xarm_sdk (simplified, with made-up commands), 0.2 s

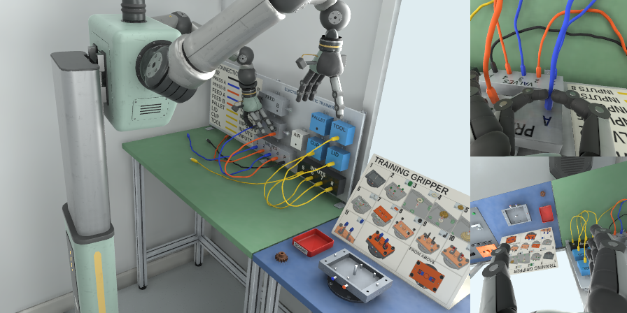R 476 -312 1338, 0 0 -100, 0 100 0, 126, tips 0 -75 145, 23 74 147, 0 74 147, -23 74 147. L 633 272 1024, 15 -10 -98, -11 99 -11, 3, tips 0 13 128, 23 -103 128, 0 -8 131, -23 -103 129. Base. Camera -313 -1207 1707, 46 78 -42, 88 -48 6
right.set_servo_cartesian([476.5, -311.9, 1337.6, -180.0, 0.0, 180.0])
right.set_gripper_position(850)
right.move_thumb(0.0, -75.3, 145.1)
right.move_index(23.0, 73.7, 146.7)
right.move_middle(0.0, 73.7, 146.7)
right.move_ring(-23.0, 73.6, 146.7)
left.set_servo_cartesian([633.5, 271.7, 1023.9, -173.3, 8.0, -172.7])
left.set_gripper_position(19)
left.move_thumb(0.0, 12.8, 128.1)
left.move_index(23.0, -103.1, 128.1)
left.move_middle(0.0, -7.8, 130.6)
left.move_ring(-23.0, -103.2, 128.5)
base.move(0.0, 0.0, 0.0)

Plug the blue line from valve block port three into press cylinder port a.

right.set_servo_cartesian([478.3, -311.7, 1336.9, -180.0, -0.1, 180.0])
right.move_index(23.0, 73.6, 146.8)
right.move_middle(0.0, 73.6, 146.8)
left.set_servo_cartesian([642.9, 272.1, 1026.2, -173.1, 8.6, -172.6])
left.set_gripper_position(0)
left.move_thumb(0.0, 5.8, 124.2)
left.move_index(23.0, -103.0, 128.3)
left.move_middle(0.0, 4.7, 122.5)
left.move_ring(-23.0, -103.8, 128.6)
base.move(0.1, 0.0, 0.0)
